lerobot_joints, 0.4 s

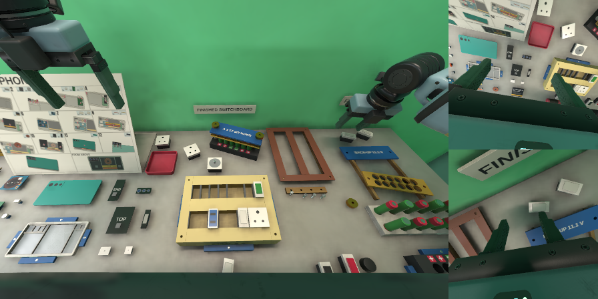R joints 111 58 -77 84 76 -83 34, 616 -426 83, 26 -5 -96, -16 -99 1, 55. L joints 154 50 -101 102 115 -101 52, 474 267 271, -1 0 -100, 0 -100 0, 110. Torso joints 371. Base. Head 0 50. Camera 204 0 448, 64 0 -77, 0 -100 0
{"right_j1.pos": 111.1, "right_j2.pos": 57.9, "right_j3.pos": -77.0, "right_j4.pos": 83.6, "right_j5.pos": 75.9, "right_j6.pos": -82.6, "right_j7.pos": 34.3, "right_grip.pos": 50, "left_j1.pos": 153.8, "left_j2.pos": 49.8, "left_j3.pos": -101.0, "left_j4.pos": 101.9, "left_j5.pos": 114.7, "left_j6.pos": -100.9, "left_j7.pos": 52.2, "left_grip.pos": 100, "t1.pos": 370.8, "forward.pos": 0.0, "left.pos": 0.0, "turn_left.pos": 0.0, "pan.pos": 0.1, "tilt.pos": 50.1}

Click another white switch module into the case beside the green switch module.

{"right_j1.pos": 108.9, "right_j2.pos": 59.6, "right_j3.pos": -75.7, "right_j4.pos": 74.1, "right_j5.pos": 69.0, "right_j6.pos": -80.3, "right_j7.pos": 47.3, "right_grip.pos": 50, "left_j1.pos": 153.8, "left_j2.pos": 49.7, "left_j3.pos": -101.0, "left_j4.pos": 101.8, "left_j5.pos": 114.7, "left_j6.pos": -100.9, "left_j7.pos": 52.3, "left_grip.pos": 100, "t1.pos": 371.4, "forward.pos": 0.0, "left.pos": 0.0, "turn_left.pos": 0.0, "pan.pos": 0.1, "tilt.pos": 50.0}
